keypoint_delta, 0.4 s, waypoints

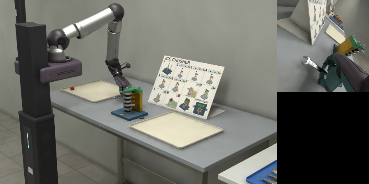R -74 786 2407, 1 100 -1, 63 -1 -78, 2, tips 18 32 108, 19 54 108, 7 44 65, -10 42 57, -21 41 52. Base. Camera 813, 0 30 95, 100 0 0

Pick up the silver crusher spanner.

R500494500502499496497500503t499503497i501495497m500500501r500500501l500499501 B500500500
